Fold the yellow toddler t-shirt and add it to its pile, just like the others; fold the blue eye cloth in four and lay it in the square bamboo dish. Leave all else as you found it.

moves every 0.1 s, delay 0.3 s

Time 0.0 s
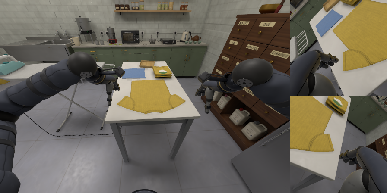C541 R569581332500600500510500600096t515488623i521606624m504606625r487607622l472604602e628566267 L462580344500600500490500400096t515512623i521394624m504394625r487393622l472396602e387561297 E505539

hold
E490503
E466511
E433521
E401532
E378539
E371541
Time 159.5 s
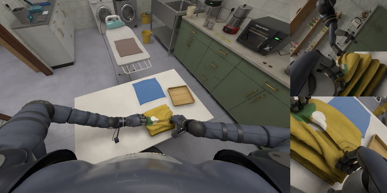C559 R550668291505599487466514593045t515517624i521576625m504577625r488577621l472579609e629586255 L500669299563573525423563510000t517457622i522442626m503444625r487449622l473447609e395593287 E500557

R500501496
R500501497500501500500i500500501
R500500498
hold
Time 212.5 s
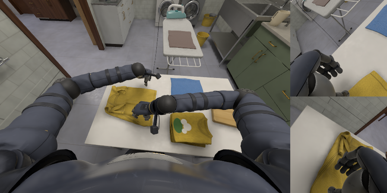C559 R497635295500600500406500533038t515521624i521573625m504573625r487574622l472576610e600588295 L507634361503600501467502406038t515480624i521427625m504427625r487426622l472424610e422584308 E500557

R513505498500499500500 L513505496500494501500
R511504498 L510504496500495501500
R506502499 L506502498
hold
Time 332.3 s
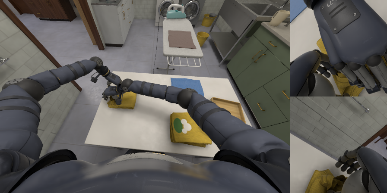C559 R442649334480598502404479519050t515514624i521579625m504579625r487579621l472582609e549597303 L444648358476597502403476510050t515485624i521421625m504420626r487421622l472419609e395573298 E500557

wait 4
R498500500 L498500500
R495500500 L495500500
R493500500 L493500500
R493500500 L493500501
R492499500 L493500501
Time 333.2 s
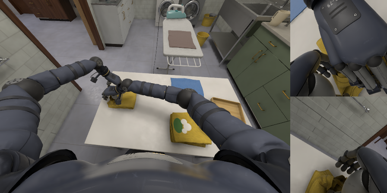C559 R441649334479598502404479519050t515514624i521579625m504579625r487579621l472582609e549597303 L444648358476597502403476510050t515485624i521421625m504420626r487421622l472419609e394573297 E500557

R491499500 L492500501
R491500500 L491499501
R491500500e490496500 L490499500
R491500500 L490500500
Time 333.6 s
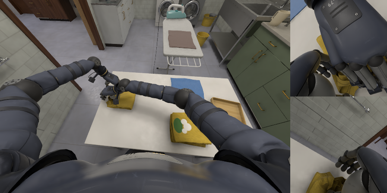C559 R438649334480598502404479519050t515514624i521579625m504579625r487579621l472582609e546597303 L441648358476597502403476510050t515485624i521421625m504420626r487421622l472419609e393574297 E500557

R491500500 L490501501
R491502498 L491502501
R491503499 L491502501
R491504498 L491504501
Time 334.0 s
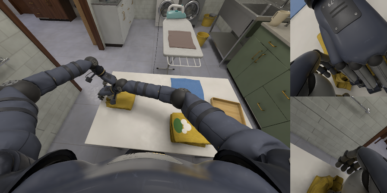C559 R434649334480598502404479519050t515514624i521579625m504579625r487579621l472582609e541596303 L437648358476597502403476510050t515485624i521421625m504420626r487421622l472419609e392574296 E500557

R492506499 L491506501
R493507498 L492507501
R494506499 L493506501
R494506499 L495506501
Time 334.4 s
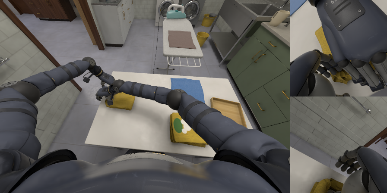C559 R430651334480598502404479519050t515514624i521580625m504579625r487579621l472582609e537596301 L432650359476597502403476510050t515485624i521421625m504420626r487421622l472419609e392574295 E500557

R495505499 L496505501
R497503499 L497503500
hold
R500499500 L500499500
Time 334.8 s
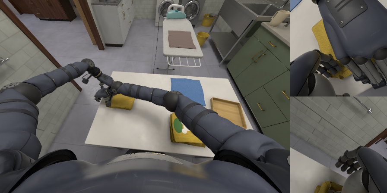C559 R427653333479598502404479519050t515514624i521580625m504579625r487579621l472582609e533597300 L430653359476597502403476510050t515485624i521421625m504420626r487421622l472419609e392575295 E500557

R500496500t501501500 L501496500
R501490500 L501490500
R502485500 L501485500e496490500
R502483500 L502483500
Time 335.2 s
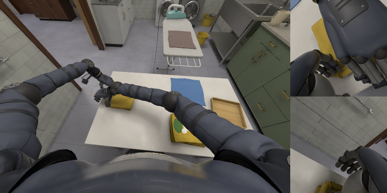C559 R427653333480598502404480519051t515514624i521580625m504579625r487579621l472582609e532597299 L429653359476597502403476510050t515485624i521421625m504420626r487421622l472419609e392576295 E500557

R503484500t500499500m500501500r500501500l500501500 L503483500t500501500i500499500r500499500l500499500
R504487499499500498500 L504487499500500497500
R505490499499500496500i500501500m500502500r500502500 L505490500500500495500t500502500i500499500m500499500r500498500l500499500
R507492499500500495500 L507493499499500494500l500499500
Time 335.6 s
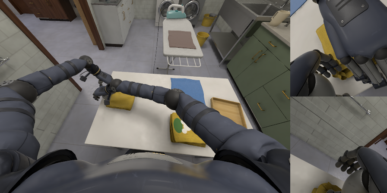C559 R427647333480598503404479519050t515514624i521580625m504579625r487579621l472582609e534595301 L430647359476597502403476510050t515485624i521421625m504420626r487421622l472419609e390572294 E500557

R510493498500500495500t500499500i500501500l500501500 L510493499499500494500i500499500l500499500
R512493497499500495500e508489508 L512494499499500494500l500499500
R513494497499500495500t500498500i500501500m500501500r500501500e509491507 L514494500500500495500t500501500i500499500m500499500r500499500l500499500
R514495497500500496500t500499500e510494506 L515495500500500495500
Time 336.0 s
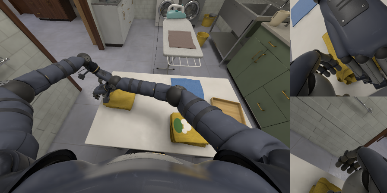C559 R430643333485599502403485519052t515514624i521580625m504581625r487581621l472583609e536592303 L433642359483598502402483510052t515487624i521420625m504420626r487419622l472417609e390572294 E500557

R514496497500500496500t500499500i500501500l500501500 L514497499499500495500i500499500l500499500
R513496497499500496500 L513497499499500496500
R512497497499500497500t500499500i500501500 L513498499500500497500t500501500i500499500m500499500r500499500
R511498497499499498500 L511499500500500497500
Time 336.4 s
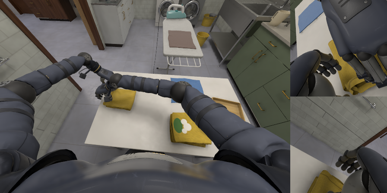C559 R436641331491600502402491519054t515512624i521581625m504582625r487582621l472584609e540589306 L439640359491600501401491510054t515488624i521419625m504419625r487418622l472416609e390572294 E500557

R509499498500499498500 L509499500500500497500
R505499499 L505499500
hold
hold
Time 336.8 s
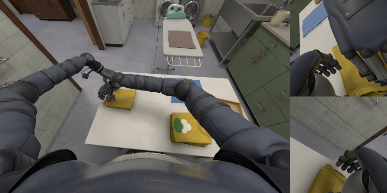C559 R441640330496600500402496519055t515511624i521582625m504582625r487582621l472585609e544587308 L444640359496600500401495510055t515488624i521418625m503418625r487417622l472415609e391574295 E500557

R500501500 L502501499500501499500
R500502500 L503502500500501498500
R500503499 L504502500499501498500
R500503499 L505502500499501497500
R499504500 L505503499500501497500
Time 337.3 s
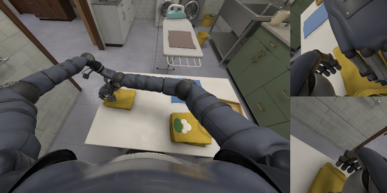C559 R442640330496600501402496519056t515511624i521582625m504582625r487582621l472585609e545587308 L445640358497600501401497511056t515489624i521418625m503418625r487417622l472415609e391574295 E500557

R499504500 L505504499500501496500
R500504499 L505504500500501496500
R500505499 L505505500500501496500
R500505500500500499500 L505505500500502495500
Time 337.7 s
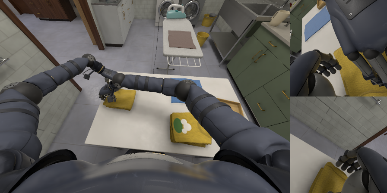C559 R442641330496600501402496519056t515511624i521582625m504582625r487582621l472585609e544588308 L447641358501600500401501512056t515489624i521418625m503418625r487417622l472415609e392576295 E500557

R499505500 L504506500500502495500
R499505500 L503506500500502495500
R500506500500499500500 L502506499499501495500e503504500
R500506499 L501507500499501495500e504504501
